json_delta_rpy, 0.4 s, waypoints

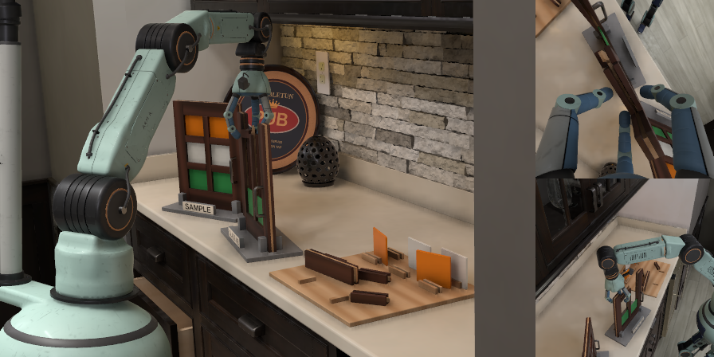R 530 92 256, -17 -5 -98, 2 100 -6, 42, tips 0 -28 146, 29 17 147, -23 13 146. Base. Camera -1045 -1320 615, 74 64 -22, 65 -76 -5

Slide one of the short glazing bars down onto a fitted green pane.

{"arm": {"position": {"x": 0.1, "y": 0.0, "z": 17.0}, "rotation": {"roll": 0.1, "pitch": -0.3, "yaw": -0.5}, "grip": 0.26, "thumb": {"thumb_x": 0.0, "thumb_y": 4.9, "thumb_z": 0.3}, "index": {"index_x": -8.4, "index_y": -4.9, "index_z": 0.0}, "middle": {"middle_x": 0.6, "middle_y": -0.3, "middle_z": 0.8}}, "base": {"forward": -0.1, "left": 0.1, "turn_left": 0.0}}
